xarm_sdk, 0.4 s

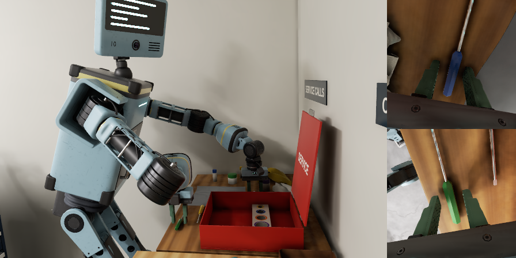R 269 -144 781, 0 1 -100, 98 -18 0, 35. L 592 78 772, 0 0 -100, -99 12 0, 37. Base. Camera 364 -1199 1285, -2 99 -16, 100 1 -6
right.set_servo_cartesian([269.3, -144.5, 780.9, 179.9, -0.5, 79.8])
right.set_gripper_position(270)
left.set_servo_cartesian([592.5, 77.6, 772.1, 179.8, 0.3, -96.6])
left.set_gripper_position(285)
base.move(0.0, 0.0, 0.0)

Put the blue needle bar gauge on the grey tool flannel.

right.set_servo_cartesian([269.3, -144.5, 776.9, 179.9, -0.6, 79.8])
left.set_servo_cartesian([591.6, 77.5, 769.2, 179.4, 0.3, -96.6])
base.move(-0.1, 0.1, 0.0)
